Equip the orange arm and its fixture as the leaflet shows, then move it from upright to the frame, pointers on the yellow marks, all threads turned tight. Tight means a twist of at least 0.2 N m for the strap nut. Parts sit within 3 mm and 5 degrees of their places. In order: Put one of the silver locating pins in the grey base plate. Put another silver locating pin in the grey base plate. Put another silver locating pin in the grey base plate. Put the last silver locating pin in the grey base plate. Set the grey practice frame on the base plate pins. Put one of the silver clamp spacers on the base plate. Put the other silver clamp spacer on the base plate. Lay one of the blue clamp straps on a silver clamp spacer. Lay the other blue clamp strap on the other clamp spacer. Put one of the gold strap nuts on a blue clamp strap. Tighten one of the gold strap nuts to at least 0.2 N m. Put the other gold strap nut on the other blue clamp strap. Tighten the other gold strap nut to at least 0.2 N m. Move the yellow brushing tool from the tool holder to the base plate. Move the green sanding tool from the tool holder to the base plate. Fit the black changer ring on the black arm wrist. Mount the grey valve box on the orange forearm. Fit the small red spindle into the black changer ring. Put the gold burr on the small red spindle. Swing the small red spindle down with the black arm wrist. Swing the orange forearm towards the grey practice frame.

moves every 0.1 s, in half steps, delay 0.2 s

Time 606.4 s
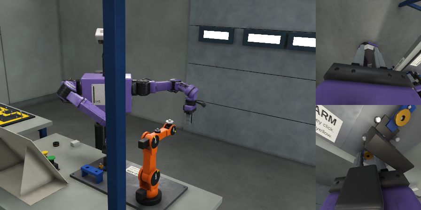C518 R441720655500600500410500456036e370621668 L558681715499600500451499413026e535635796

R500502500500370500500e479540494
R500502500500370500500
R500500500500368500500e484536496
R500498500500368500500
R500500500498370499500e486532498
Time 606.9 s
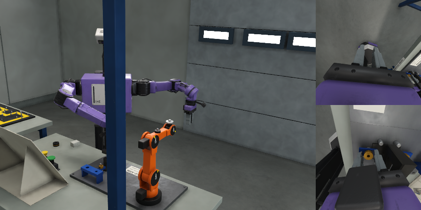C518 R441720655500600500491500400036e366629666 L558681715499600500451500413026e535635796

R500500500498370499500
R500502500500370500500e485534500
R500500500500368500500
R500500500500370500500e488532502
R500500500500370500500
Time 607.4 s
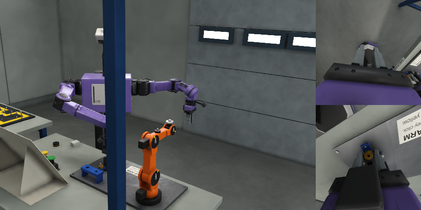C518 R441720655500600500574500432036e363635666 L558681715499600500451500413026e535635795

R500500500500370500500e490528503
R500502500500368500500
R499500502500368500500e492530503
R500498500500368500500
R499500502501376498500e490526504
